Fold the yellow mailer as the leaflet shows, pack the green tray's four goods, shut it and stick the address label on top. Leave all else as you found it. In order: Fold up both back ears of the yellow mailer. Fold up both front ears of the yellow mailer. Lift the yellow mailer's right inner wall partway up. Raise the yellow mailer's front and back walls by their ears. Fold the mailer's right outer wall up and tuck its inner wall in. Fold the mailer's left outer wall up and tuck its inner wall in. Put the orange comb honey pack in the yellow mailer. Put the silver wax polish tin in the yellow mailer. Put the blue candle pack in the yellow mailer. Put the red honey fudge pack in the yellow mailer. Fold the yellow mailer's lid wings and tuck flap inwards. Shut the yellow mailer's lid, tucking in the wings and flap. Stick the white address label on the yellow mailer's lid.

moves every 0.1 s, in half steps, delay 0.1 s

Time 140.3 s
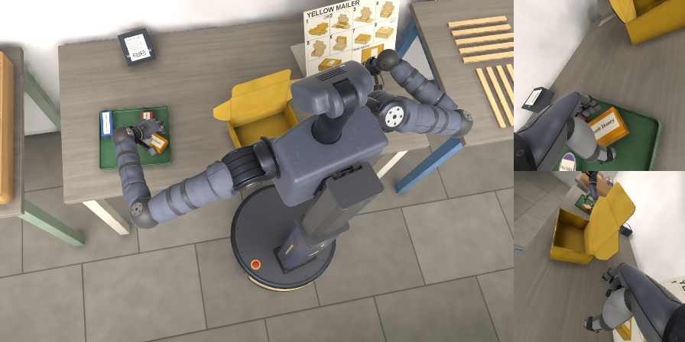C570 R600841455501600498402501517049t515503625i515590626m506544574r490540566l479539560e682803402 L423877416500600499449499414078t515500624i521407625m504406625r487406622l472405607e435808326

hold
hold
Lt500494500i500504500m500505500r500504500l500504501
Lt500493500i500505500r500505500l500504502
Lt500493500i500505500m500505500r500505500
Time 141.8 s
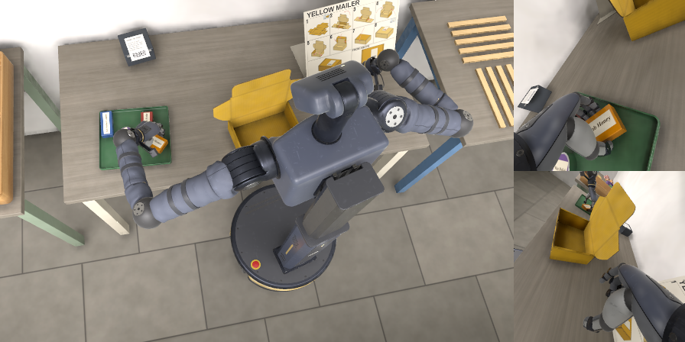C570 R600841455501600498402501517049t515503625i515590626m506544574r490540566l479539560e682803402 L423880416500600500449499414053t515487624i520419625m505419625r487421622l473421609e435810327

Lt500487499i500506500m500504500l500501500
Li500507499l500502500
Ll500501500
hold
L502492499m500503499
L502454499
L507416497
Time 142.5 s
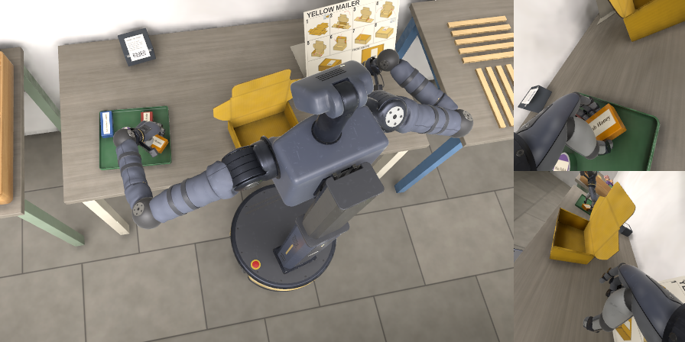C570 R600841455501600498402501517049t515503625i515590626m506544574r490540566l479539560e682803402 L423878415500600499449499414051t516486624i521419625m504419625r487420622l472421609e435809326

L532408487e478426466
L562424477e480414458
L584444472t498488499e484404461
L594462469499502498500e485398476
L588474472501512497500
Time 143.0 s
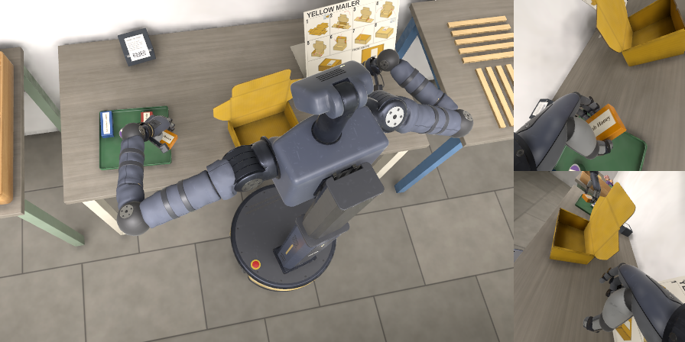C570 R600841454501600498402501517049t515503625i515590626m506544574r490540566l479539560e682803403 L437858410499600499449499414052t515486625i520420625m504419625r487420622l472421609e430789317

L578482477501524497500
L568486479500532500500
L563490479500536500500
L561492480500536500500
L560492481499536498500
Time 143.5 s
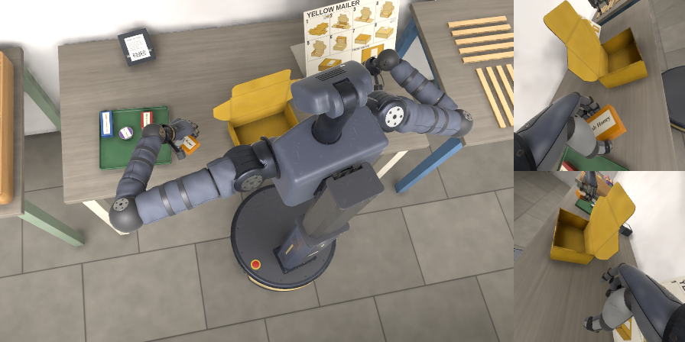C570 R600841455501600498402501517049t515503625i515590626m506544574r490540566l479539560e682803403 L457854404499600500428499430052t514486625i520420625m504419625r487420622l472421609e428777317

L560492483499538498500
L560492487500538500500
L561492494500536500500
L565494503500532500500
L576496522500520500500
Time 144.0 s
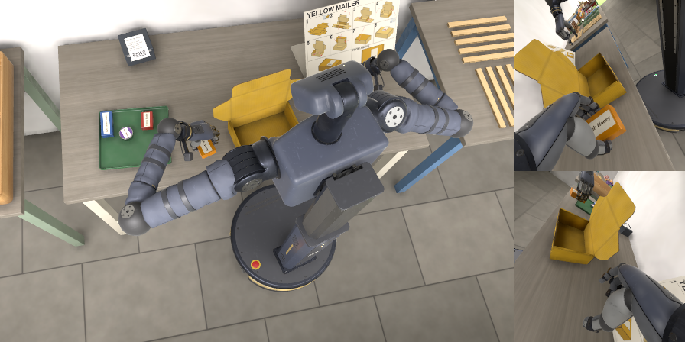C570 R600841455501600498402501517049t515503625i515590626m506544574r490540566l479539560e682803402 L474852401499600500409500459052t514486625i520420625m504419625r487420622l472421609e431792318

L589498540t500487498
L592498554499500498500
L590498560
L589500562
L586502561
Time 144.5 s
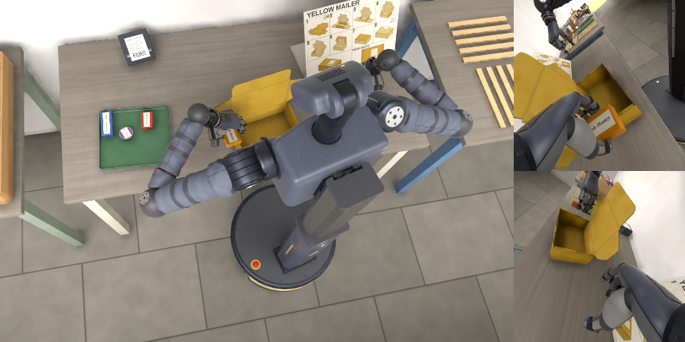C570 R600841455501600498402501517049t515503625i515590626m506544574r490540566l479539560e682803402 L498852413500600499407499464051t515486624i520420625m504419625r487420622l472421609e438818337

L579512556
L565524545
L538518524
L512506507
hold
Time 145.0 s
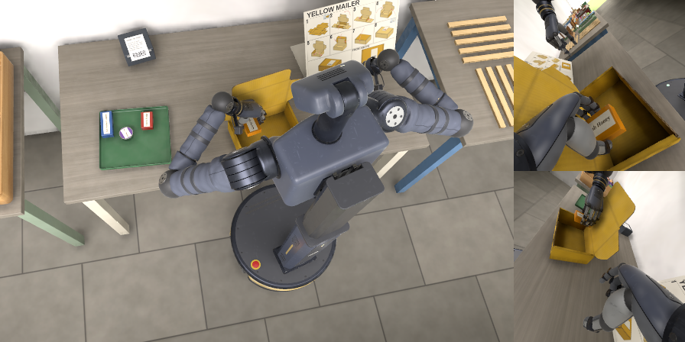C570 R600841455501600498402501517049t515503625i515590626m506544574r490540566l479539560e682803402 L514856425500600499407499464051t515486624i520420625m504419625r487420622l472421609e449831356

hold
L497530499502506499500
L497560499500510500500
L497574499
L497570499
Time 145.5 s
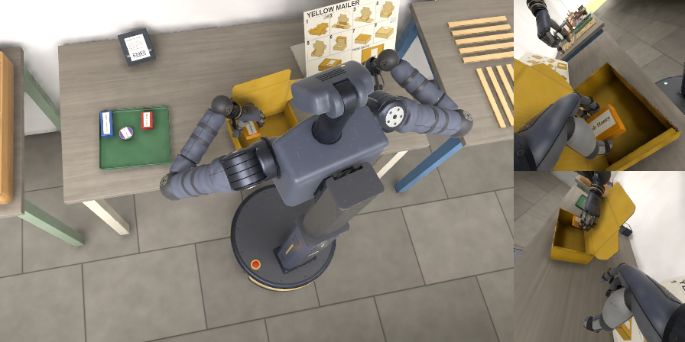C570 R600841455501600498402501517049t515503625i515590626m506544574r490540566l479539560e682803402 L514865425500600499405500468051t515486624i520420625m504419625r487420622l472421609e450832354

L499560498
L502548499
L501536502
L500528500t500491499i500504500m500502500
Lt500497500i500501500m500501500r500501500
